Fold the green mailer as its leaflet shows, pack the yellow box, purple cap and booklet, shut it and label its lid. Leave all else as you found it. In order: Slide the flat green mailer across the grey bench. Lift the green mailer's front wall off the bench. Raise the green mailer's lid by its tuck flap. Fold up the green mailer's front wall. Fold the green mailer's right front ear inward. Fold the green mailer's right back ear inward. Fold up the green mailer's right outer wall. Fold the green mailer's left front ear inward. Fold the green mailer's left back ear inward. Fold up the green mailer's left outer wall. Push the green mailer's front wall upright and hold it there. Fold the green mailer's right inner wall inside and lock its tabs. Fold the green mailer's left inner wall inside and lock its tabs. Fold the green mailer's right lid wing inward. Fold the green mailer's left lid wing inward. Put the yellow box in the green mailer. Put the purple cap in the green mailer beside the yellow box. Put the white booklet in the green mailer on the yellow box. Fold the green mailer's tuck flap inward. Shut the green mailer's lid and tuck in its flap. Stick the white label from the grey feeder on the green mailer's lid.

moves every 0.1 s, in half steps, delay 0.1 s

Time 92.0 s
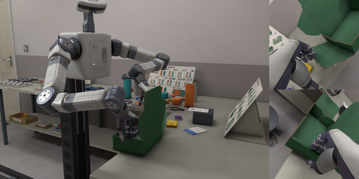C512 R486598480502600501544499590030t515524624i521569626m504570625r487570622l473571610e407562489 L514588567507599489441513580081t515519620i521424625m504423625r488423622l473422609e543532661

Rm499505503 L522516549489534494500t500486504e475472609
L521514543489532494500t500489503e472472593
L520512539491528496500t500491502e473470579
L516508527493522497500t500495501e478476555
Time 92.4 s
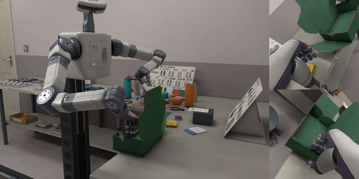C512 R486598480502600501544499590030t515524624i521569626m504570625r487570622l473571610e407562489 L518590578508597479463522590069t515507624i521424625m504423625r488423622l473422609e538527683

L511506516496514499500t500486500e484488532
L507506505
L504504499500502500500t500489500
Lt500488500
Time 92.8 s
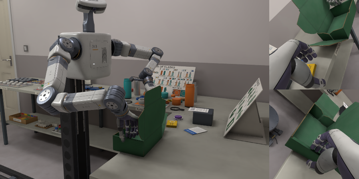C512 R486598480502600501544499590030t515524624i521569626m504570625r487570622l473571610e407562489 L520591582507596475474526593056t515495624i521424625m504423625r488423622l473422609e535523691

Lt501485499i500508499m500505499
Rm499505503 Lt500498500i500501500m500501500
Lt500494500i500502500m500501500
L503502495t499501501i500496501m500498501
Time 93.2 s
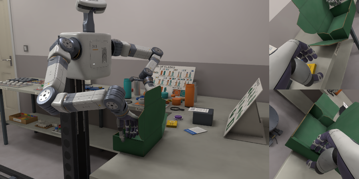C512 R486598480502600501544499590030t515524624i521569626m504570625r487570622l473571610e407562489 L520591582508596475474526593040t516481624i521428625m504426625r488423622l473422609e535523691

L505502493t500499500i500497500
hold
Rm499504503 Lm500499500
hold
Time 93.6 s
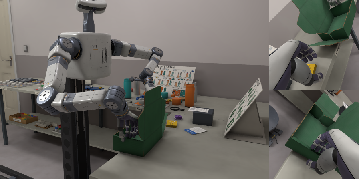C512 R486598480502600501544499590030t515524624i521569626m504570625r487570622l473571610e407562489 L520591582508596475474526593043t515482624i521424625m504424625r488423622l473422609e535523691

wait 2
Le490520510
Le481536516
Le479538516
Le479536516
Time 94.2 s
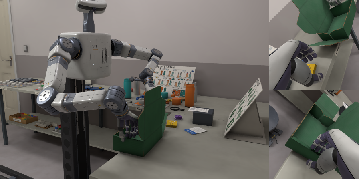C512 R486598480502600501544499590030t515524624i521569626m504570625r487570622l473571610e407562489 L520591582508596475474526593044t515483624i521424625m504424625r488423622l473422609e533527693

Le476540515
Rm498504502 Le476540513
Le476538511
Le474540511
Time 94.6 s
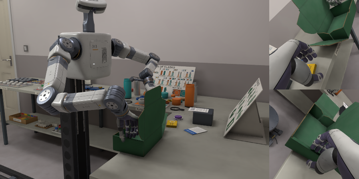C512 R486598480502600501544499590030t515524624i521569626m504570625r487570622l473571610e407562490 L520591582508596475474526593044t515483624i521424625m504424625r488423622l473422609e529535696

Le473540509
Rm499504503 Le471542508
Le469544506
Le466546505
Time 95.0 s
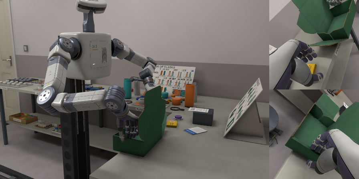C512 R486598480501600501544499590030t515524624i521569626m504570625r487570622l473571610e407562490 L520591582508596475474526593044t515483624i521424625m504424625r488423622l473422609e523543698

Le462548504
Le457552500
Rm499504504 Le455554497
Le452556493
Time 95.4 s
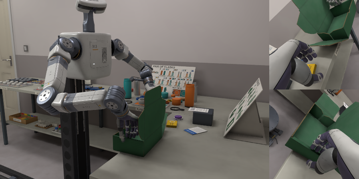C512 R486598480501600501544499590030t515524624i521569626m504570625r487570622l473571610e407562490 L520591582507596475474526593044t515483624i521424625m504424625r488423622l473422609e515553699

Le447558490
Le444558487
Rm499504503 Le463538487
hold
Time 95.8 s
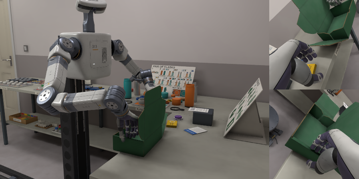C512 R486598480502600501544499590030t515524624i521569626m504569625r487570622l473571610e407562490 L520591582507596475474526593044t515483624i521424625m504424625r488423622l473422609e504565697

hold
L504512489498504500500
L504524481496506499500
L506544468489512498500
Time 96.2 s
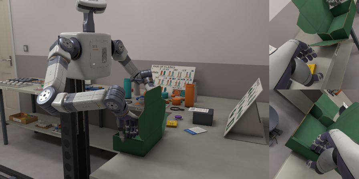C512 R486598480502600501544499590030t515524624i521569626m504569625r487570622l473571610e407562490 L521592581507596474475527593044t515483624i521424625m504424625r488423622l473422609e503567696

L505560456485518499500
L505562444485518499500
L502550436489514498500
L495524436496512499500
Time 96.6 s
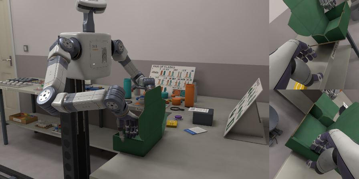C512 R486598480501600501544499590030t515524624i521569626m504569625r487570622l473571610e407562490 L521602573505594465485535592044t515483624i521424625m504424625r488423622l473422609e503569693

L492496440498514500500
L491474447500520500500
Rm499505503 L490464449500526500500
L487464445500528500500
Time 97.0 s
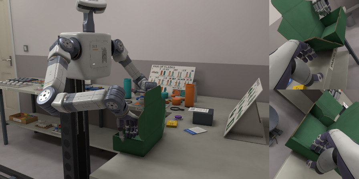C512 R486598480502600501544499590029t515524624i521569626m504569625r487570622l473571610e407562489 L519603561502593462496538592044t515483624i521424625m504424625r488423622l473422609e509572682

L486470442500530500500
Rm499507503 L484476438502532500500
L484482438506530499500
Rm499508504 L487490447516526497500
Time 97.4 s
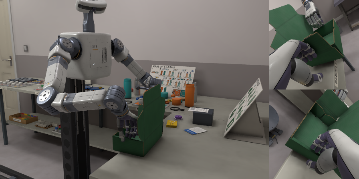C512 R486598480501600500544499590029t515524624i521569626m504567625r487570622l473571610e407562489 L515596550494593463517537591044t515483624i521424625m504424625r488423622l473422609e519568670

Rm499509504 L491494457525522495500
L493498463529518492500
Rm499510504 L491504463529518490500
Rm499512504 L491510465528516488500m500495501
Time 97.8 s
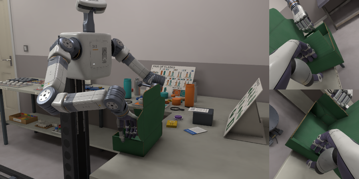C512 R486598480501600500544499590028t515524624i521569626m504566624r487570622l473571610e407562489 L513594541492597479533523592041t515483624i521426625m504428625r488423622l473422609e526564653

L491516467524514489500i500497501m500494501
Rm499511504 L493524475519510492500i500496501
L494528481513504495500i500494501m500495501
Rm499510505 L495532485507502496500
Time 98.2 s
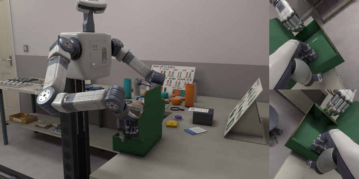C512 R486598479501600500544499590030t515524624i521569626m504569624r487570622l473571610e407562489 L511596536498600496544505590042t515483624i521428625m504425625r488423622l473422609e529560639

L497536486505500497500i500494501
L498540488
Rm499511505 L501544494i500501500m499498501
L504548499i500503499
